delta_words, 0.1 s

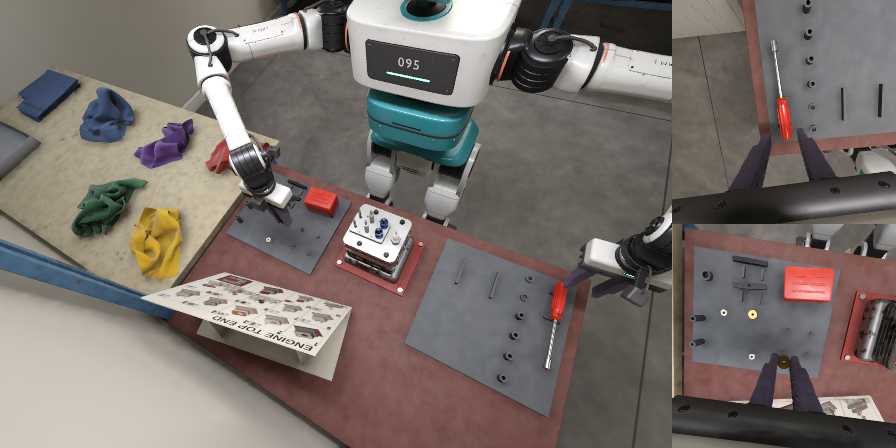R -261 735 417, -1 100 0, 88 1 -48, 20. L 443 744 194, 0 100 0, -90 0 43, 44. Base. Camera 866, -13 88 47, 99 15 0

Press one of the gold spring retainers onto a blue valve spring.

R right 52 up 28 near 10 tipaway 0 close 19 L right 0 B500500500
